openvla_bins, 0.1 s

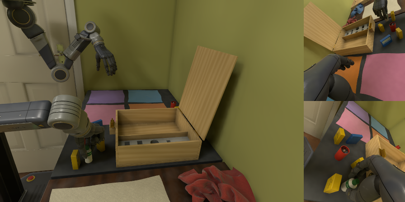R -221 171 600, -5 92 40, 8 -40 91, 20, tips 15 25 124, 24 61 126, 6 60 125, -10 40 66, -22 39 60. L -266 -165 952, -5 92 40, -72 -32 62, 96, tips 15 12 123, 21 -106 124, 4 -106 125, -13 -107 122, -28 -104 102. Base. Camera 469, 5 -91 -40

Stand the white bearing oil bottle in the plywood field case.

129 115 122 128 131 129 45 128 130 128 128 126 128 128 131 128 128 128 128 128 128 127 128 128 128 128 128 128 255 128 128 128 128 128 128 128 128 128 128 128 128 128 128 128 128 128 128
